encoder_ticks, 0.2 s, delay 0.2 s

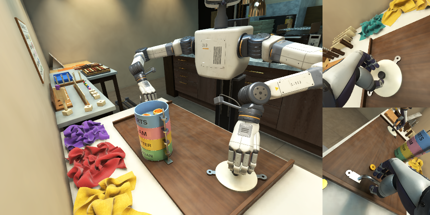R joints 74 63 -84 112 103 -55 -39, 465 -185 76, 0 0 -100, 17 99 0, 28, tips 15 25 124, 21 68 125, 4 68 125, -13 69 122, -28 71 109. L joints 73 67 -82 101 52 -61 58, 593 385 68, -1 0 -100, -97 -25 1, 36, tips 15 -20 124, 21 -71 125, 4 -72 125, -12 -74 122, -28 -76 109. Torso joints 644. Base. Camera 1019 556 488, -58 -69 -43, -73 68 -10
2892,2760,1098,3317,3221,1418,1600,28,15,25,124,21,68,125,4,68,125,-13,69,122,-28,71,109,2875,2816,1118,3196,2634,1355,2706,36,15,-20,124,21,-71,125,4,-72,125,-12,-74,122,-28,-76,109,644,0,0,2048

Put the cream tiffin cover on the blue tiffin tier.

2892,2760,1098,3317,3221,1418,1600,28,15,25,124,21,69,125,4,69,125,-13,69,122,-28,71,109,2868,2815,1116,3194,2627,1363,2708,38,15,-20,125,21,-73,125,4,-73,125,-12,-74,122,-28,-76,109,644,0,0,2048
